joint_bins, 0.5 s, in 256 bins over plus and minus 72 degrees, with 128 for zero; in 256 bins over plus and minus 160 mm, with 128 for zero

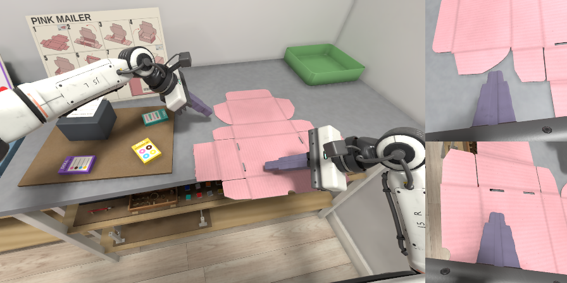R joints -3 27 12 132 -120 92 -59, 409 -209 830, 44 52 -73, 90 -25 36, 0. L joints 81 14 -85 62 -79 52 -46, 623 -66 861, 20 -61 -77, -98 -12 -16, 0. Torso joints 292. Base. Head -9 49. Camera 148 -11 1258, 65 -10 -75, -15 -99 0

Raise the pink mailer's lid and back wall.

125 126 126 125 125 123 125 0 114 125 143 116 143 123 104 0 128 128 128 128 128 128
